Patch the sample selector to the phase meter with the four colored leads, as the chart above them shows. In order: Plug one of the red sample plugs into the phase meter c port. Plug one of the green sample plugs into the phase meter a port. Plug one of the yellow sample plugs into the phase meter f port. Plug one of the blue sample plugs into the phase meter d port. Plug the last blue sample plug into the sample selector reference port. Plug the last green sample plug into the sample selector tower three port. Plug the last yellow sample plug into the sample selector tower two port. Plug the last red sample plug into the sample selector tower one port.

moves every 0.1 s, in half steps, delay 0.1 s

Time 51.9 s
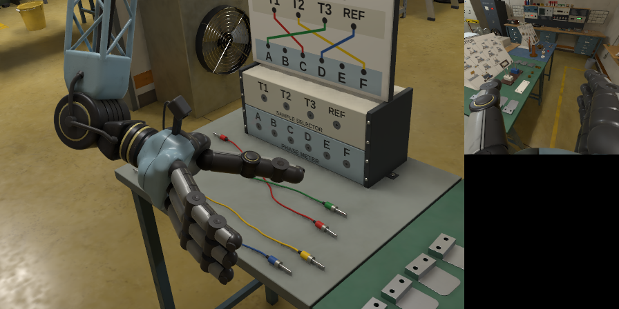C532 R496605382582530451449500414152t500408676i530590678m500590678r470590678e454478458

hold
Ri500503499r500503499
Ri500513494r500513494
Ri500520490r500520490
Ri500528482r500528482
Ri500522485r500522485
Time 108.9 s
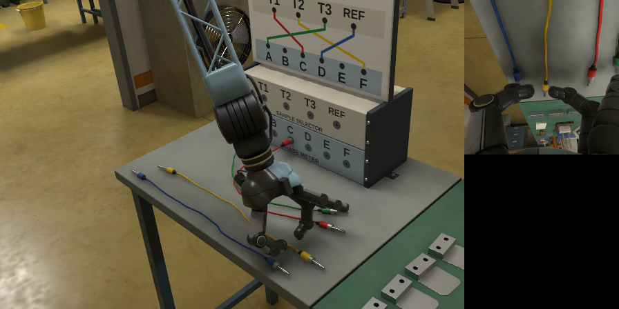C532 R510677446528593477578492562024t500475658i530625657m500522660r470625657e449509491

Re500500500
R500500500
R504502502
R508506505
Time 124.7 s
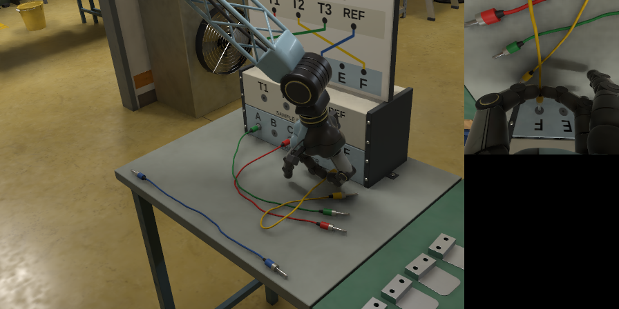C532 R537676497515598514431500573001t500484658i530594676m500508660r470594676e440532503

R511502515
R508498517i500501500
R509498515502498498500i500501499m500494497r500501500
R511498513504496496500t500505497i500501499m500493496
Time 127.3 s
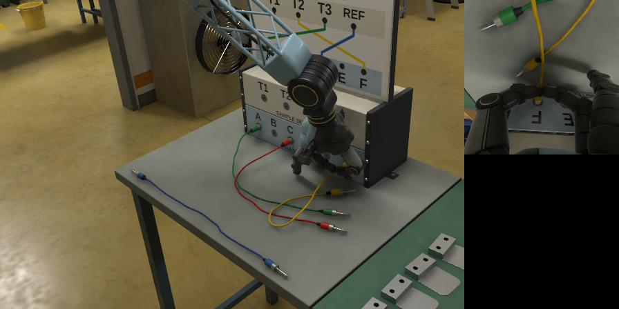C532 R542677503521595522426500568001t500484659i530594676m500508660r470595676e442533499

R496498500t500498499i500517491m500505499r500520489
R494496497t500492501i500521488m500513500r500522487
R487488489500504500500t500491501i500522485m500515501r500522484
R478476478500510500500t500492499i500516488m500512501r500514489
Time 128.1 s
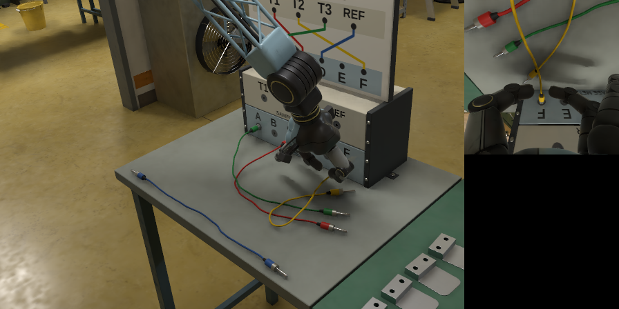C532 R533670494526595519445499583025t500475658i530623658m500523660r470624657e441518504

R451488445502550502500
R451492445502550502500
R453494445502550500500
R451496445500550500500
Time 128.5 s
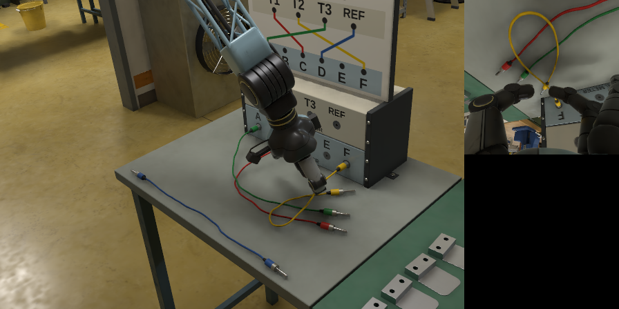C532 R522668482531595510480496598024t500475658i530624657m500523660r470624657e440509506

R453498445500550500500
R451500447502550500500
R451502445502550500500
R453502445502548500500
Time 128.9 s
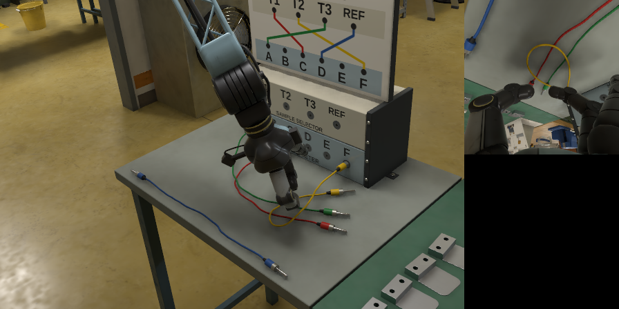C532 R512667470533594499518495598024t500475658i530624657m500523660r470624657e439504507

R453504445500548500500e498492502
R453508445500550500500e500498500
R453512445500550500500
R455514445500550498500
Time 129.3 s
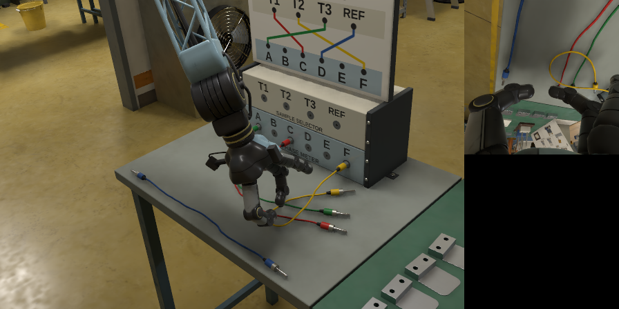C532 R502669458532594488553493585024t500475658i530624657m500523660r470624657e439503507

R463520450500544498500
R470526459500538500500
R481532470500528500500
R490532477500518500500
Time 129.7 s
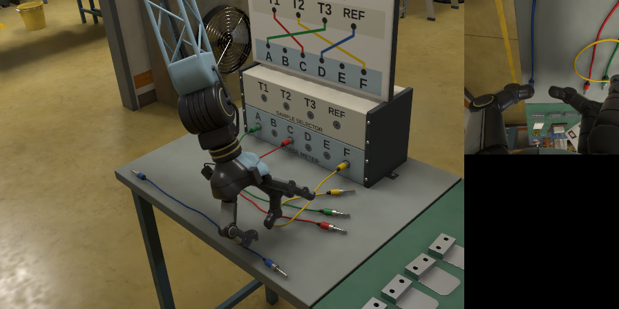C532 R495674448528594480575492566024t500475658i530624657m500523660r470624657e441507504

R497522488500508500500
R500512496
hold
hold
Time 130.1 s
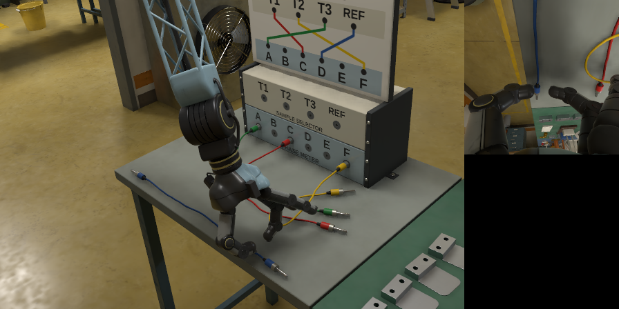C532 R495678446527594478577492563024t500475658i530624657m500523660r470624657e442510502

hold
R498504496500502500500
R499510490500506500500
R499516488500508500500
R499520490500508500500
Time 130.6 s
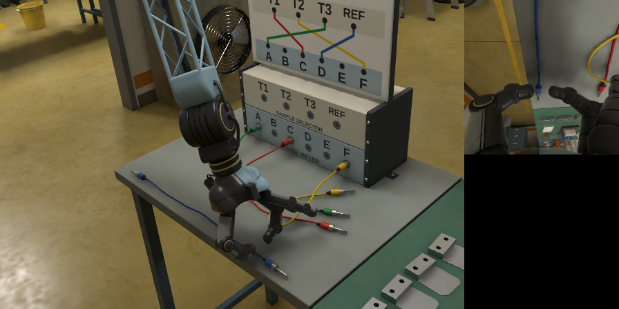C532 R495679445527594478579492561024t500475658i530624657m500523660r470624657e443511501

R498520496
R500516500
R500512500
R500508498
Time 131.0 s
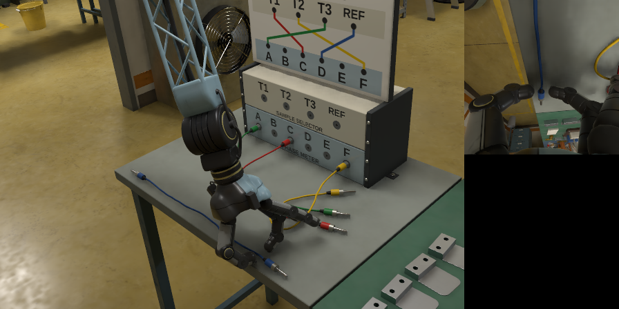C532 R494683444526594477580492559024t500475658i530625657m500523660r470624657e444514500

hold
hold
hold
R500502500
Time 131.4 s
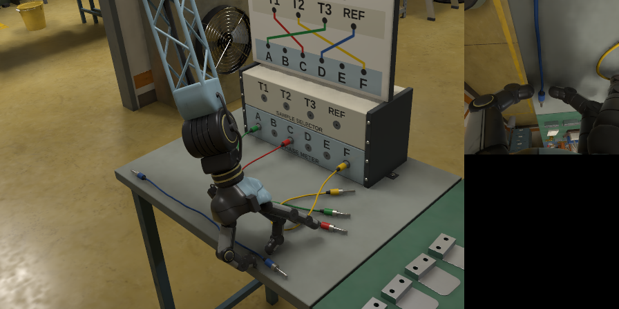C532 R495684444526594477580492559024t500475658i530625657m500523660r470624657e444515500

R500506500
hold
hold
hold
